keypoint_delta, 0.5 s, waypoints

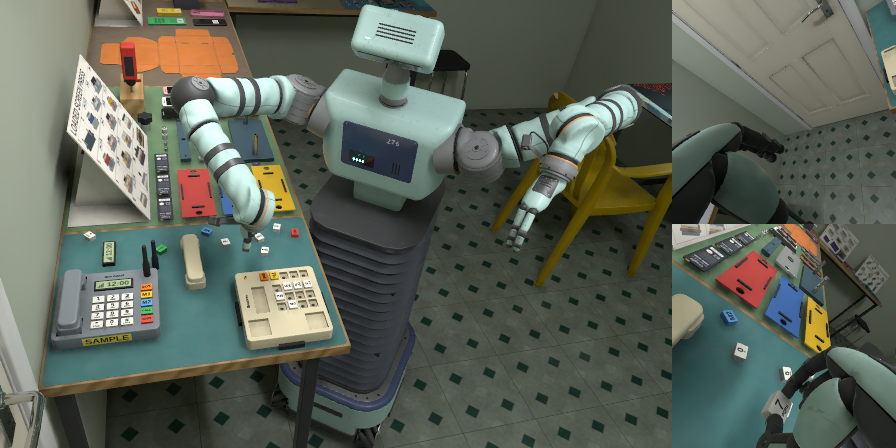R -105 862 1006, -6 100 -3, 3 3 100, 10, tips 15 23 91, 15 54 92, 5 38 53. L 416 620 826, 0 100 0, 55 0 83, 81, tips 13 10 103, 18 -89 104, 3 -90 105. Base. Camera 933, 7 61 79, 99 -11 0

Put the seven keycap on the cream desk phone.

R617495408480494484470496463t500509496i501490495m500500500 L501501498500500501500500501i500500500 B500500500
